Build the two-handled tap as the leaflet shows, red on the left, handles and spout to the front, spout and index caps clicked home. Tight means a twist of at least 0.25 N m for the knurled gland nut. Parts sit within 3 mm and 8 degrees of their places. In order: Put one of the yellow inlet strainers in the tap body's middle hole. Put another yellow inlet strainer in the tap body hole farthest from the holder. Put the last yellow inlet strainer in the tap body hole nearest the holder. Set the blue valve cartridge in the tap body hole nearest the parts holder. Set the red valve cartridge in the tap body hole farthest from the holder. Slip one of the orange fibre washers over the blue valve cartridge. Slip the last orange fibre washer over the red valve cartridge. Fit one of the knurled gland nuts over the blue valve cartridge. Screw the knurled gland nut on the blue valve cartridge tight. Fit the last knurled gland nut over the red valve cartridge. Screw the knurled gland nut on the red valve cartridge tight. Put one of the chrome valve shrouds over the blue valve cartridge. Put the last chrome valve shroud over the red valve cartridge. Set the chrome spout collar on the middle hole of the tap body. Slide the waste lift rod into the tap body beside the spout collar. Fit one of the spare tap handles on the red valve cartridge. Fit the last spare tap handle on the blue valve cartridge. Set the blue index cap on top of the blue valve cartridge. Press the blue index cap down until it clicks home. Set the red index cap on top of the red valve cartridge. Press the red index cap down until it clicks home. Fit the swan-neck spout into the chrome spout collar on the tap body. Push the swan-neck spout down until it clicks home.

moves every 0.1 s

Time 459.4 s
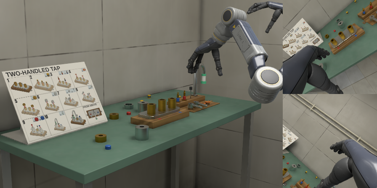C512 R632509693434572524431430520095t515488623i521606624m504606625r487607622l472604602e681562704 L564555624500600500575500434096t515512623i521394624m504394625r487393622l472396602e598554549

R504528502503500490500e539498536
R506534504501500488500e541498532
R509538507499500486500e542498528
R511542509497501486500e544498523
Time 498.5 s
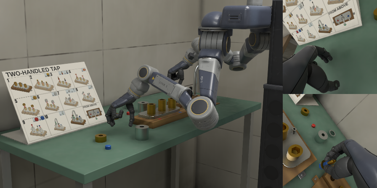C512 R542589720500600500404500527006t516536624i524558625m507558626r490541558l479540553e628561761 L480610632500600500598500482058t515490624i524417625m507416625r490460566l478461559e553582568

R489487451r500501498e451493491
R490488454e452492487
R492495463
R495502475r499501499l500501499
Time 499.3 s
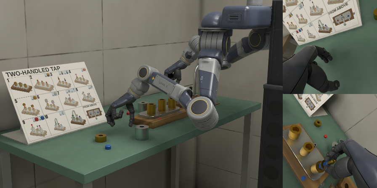C512 R537586700500600500404500526006t516536624i524557625m507558626r490543556l478542551e606559755 L480610632500600500598500482058t515490624i524417625m507416625r490460566l478461559e553582568

R502499499500499500500
R502501500501495501500
R502503500502491502500
R502504500502493502500
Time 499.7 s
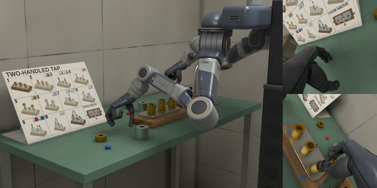C512 R537587700499600502402498518006t516536624i524557625m507558626r490543556l478542551e608560756 L480610632500600500598500482058t515490624i524417625m507416625r490460566l478461559e553582568

R502504500
R501504500t500522492
R501505500
R501505500
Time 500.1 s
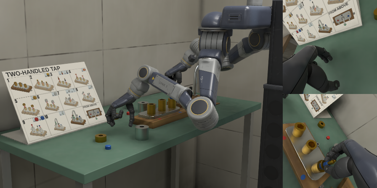C512 R537589700498600502401498517006t515536624i524557625m507558626r490543556l478542551e609561756 L480610632500600500598500482058t515490624i524417625m507416625r490460566l478461559e553582568

R502506500
R502507500
R501507500
R501507500
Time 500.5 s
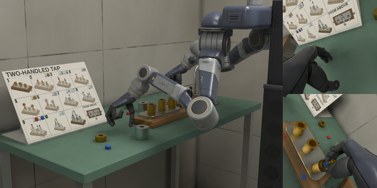C512 R537591700498600502401497517006t515536624i524557625m507558626r490543556l478542551e610562756 L480610632500600500598500482058t515490624i524417625m507416625r490460566l478461559e553582568

R501507500e503501501
R501507500e502500501
R502507500
hold
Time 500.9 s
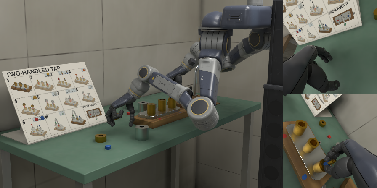C512 R537593700497600502401497517006t515536624i524557625m507558625r490543556l478542551e611562756 L480610632500600500598500482058t515490624i524417625m507416625r490460566l478461559e553582568

hold
R501504500t500511496i499495498m499493497
R501502500t500501500i500500501m500499500
Rt500499500i500502500m500502500
R502500500t500498500i500503500m501503500
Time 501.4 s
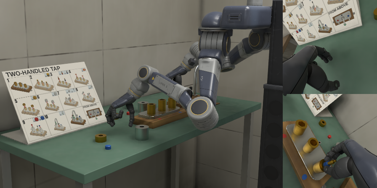C512 R537593700498600502401498517010t515533625i524558626m506559626r490543556l478542551e611562756 L480610632500600500598500482058t515490624i524417625m507416625r490460566l478461559e553582568

R502488500t500497500i500504500m500504500
R503475503t500501500i500499500m500499500
R508474515t500493500i500507500m500507500r500499502l500499501
R512481528t500493500m500508500r501497503l501498505e524491515
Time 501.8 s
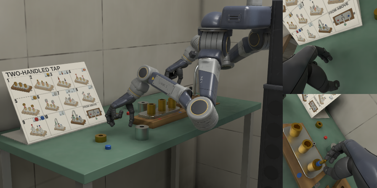C512 R539584704498600502401498517017t515530625i524563626m507563626r490542557l478541551e611559757 L480610632500600500598500482058t515490624i524417625m507416625r490460566l478461559e553582568

R516496539499500500500i499507500r500498506l500499504e541498515
R519509546m500503500r500499504l501498504e552506510
R520514548499501499500i500501500l501499504
R519514547r500501504l501499504
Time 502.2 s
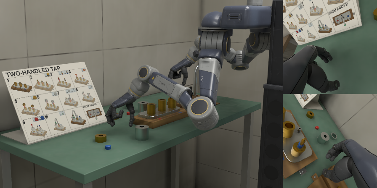C512 R547588725499600501402499518027t514525625i524568626m507569626r490540562l479539557e632561762 L480609632500600500598500482058t515490624i524417625m507416625r490460566l478461559e553582568

R519514547
R519514547r500500502e546501496
R519514546500500499500r500500502l500500501e539500495
R518513545e532501493
